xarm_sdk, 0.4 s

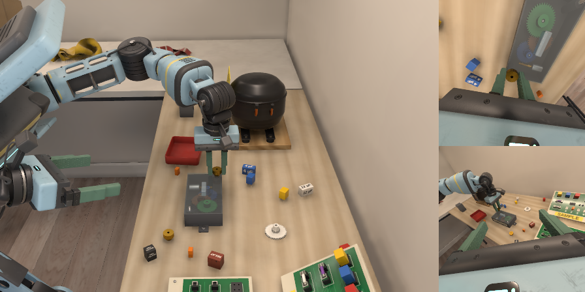R 443 -110 280, 66 69 -29, 73 -69 3, 110. L 601 241 63, -1 0 -100, -98 -20 1, 24. Base. Camera 761 -724 742, -13 84 -53, 99 15 -1
right.set_servo_cartesian([443.5, -109.9, 279.9, 174.8, -73.0, 51.6])
right.set_gripper_position(850)
left.set_servo_cartesian([601.0, 240.6, 63.3, 179.6, -0.2, -78.4])
left.set_gripper_position(188)
base.move(0.0, 0.0, 0.0)

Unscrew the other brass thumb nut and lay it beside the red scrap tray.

right.set_servo_cartesian([443.6, -109.9, 279.8, 174.8, -73.0, 51.6])
left.set_servo_cartesian([601.0, 240.5, 63.3, 179.9, 0.2, -27.7])
left.set_gripper_position(151)
base.move(0.1, 0.2, 0.0)
